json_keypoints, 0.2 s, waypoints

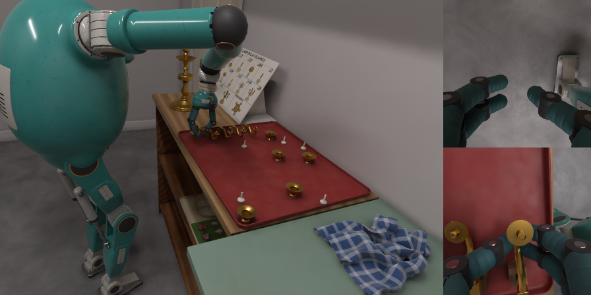R 273 -328 875, -19 -6 -98, -91 39 15, 3, tips 0 -10 145, 12 9 146, -12 10 146. L 130 330 427, 1 0 -100, 0 -100 0, 20, tips 0 19 146, 12 -18 147, -12 -18 147. Base. Camera -337 -1010 1314, 64 60 -48, 71 -70 8
{"right": {"points": [295.4, -320.9, 993.0, 283.0, -332.7, 873.7, 262.4, -324.0, 877.1], "thumb": [0.0, -10.0, 144.9], "index": [11.5, 9.5, 146.1], "middle": [-11.5, 9.9, 146.1]}, "left": {"points": [129.0, 329.3, 547.0, 130.4, 309.8, 427.0, 130.3, 349.7, 427.1], "thumb": [0.0, 19.3, 145.5], "index": [11.5, -17.7, 146.8], "middle": [-11.5, -17.7, 146.8]}, "base": [0.0, 0.0, 0.000]}

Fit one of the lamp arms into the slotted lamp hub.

{"right": {"points": [295.4, -321.0, 993.5, 281.7, -332.2, 874.4, 263.5, -324.5, 877.4], "thumb": [0.0, 5.6, 137.3], "index": [11.5, -1.4, 141.3], "middle": [-11.5, -1.9, 141.2]}, "left": {"points": [128.9, 329.3, 547.0, 130.3, 309.6, 426.9, 130.3, 349.9, 427.0], "thumb": [0.0, 19.3, 145.2], "index": [11.5, -17.9, 146.8], "middle": [-11.5, -17.9, 146.8]}, "base": [-0.1, 0.1, 0.000]}
